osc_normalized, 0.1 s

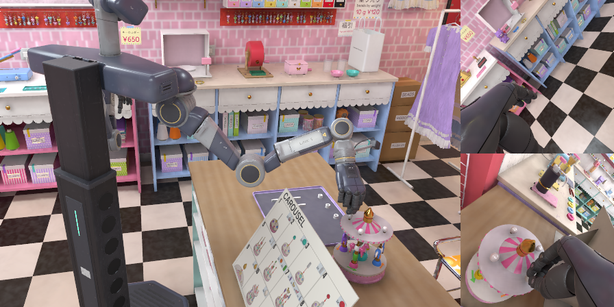R 230 -746 188, 0 0 -100, -76 -65 0, 0, tips 15 42 124, 24 50 125, 6 50 125, -10 40 63, -21 39 57. L 411 368 218, 0 0 -100, -92 -39 1, 96, tips 15 12 123, 21 -106 124, 4 -106 125, -13 -107 122, -28 -104 102. Base. Camera -817 -964 858, 76 47 -44, 54 -84 3

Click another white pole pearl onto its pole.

[0.000, -0.003, -0.016, 0.000, 0.000, 0.000, 1.00, 0.000, 0.000, 0.000, 0.000, 0.000, 0.000, 0.000, 0.000, 0.000, 0.000, 0.006, 0.002, 0.000, 0.000, 0.000, 0.000, 0.000, 0.000, 0.000, 0.000, 0.000, -1.00, 0.000, 0.000, 0.000, 0.000, 0.000, 0.000, 0.000, 0.000, 0.000, 0.000, 0.000, 0.000, 0.000, 0.000, 0.000, 0.000, 0.000, 0.000]
